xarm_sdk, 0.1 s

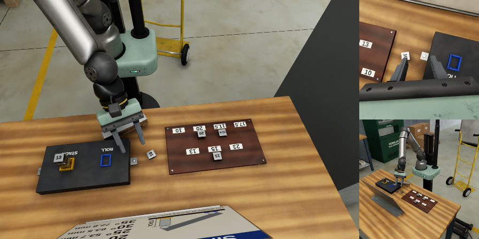R 565 125 892, 50 18 -85, 33 -94 0, 48. Camera 855 223 1446, -54 7 -84, 12 99 1
arm.set_servo_cartesian([565.3, 124.7, 891.7, -180.0, -32.0, 19.3])
arm.set_gripper_position(371)

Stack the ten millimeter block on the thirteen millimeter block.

arm.set_servo_cartesian([551.8, 155.4, 871.3, -180.0, -31.9, 22.0])
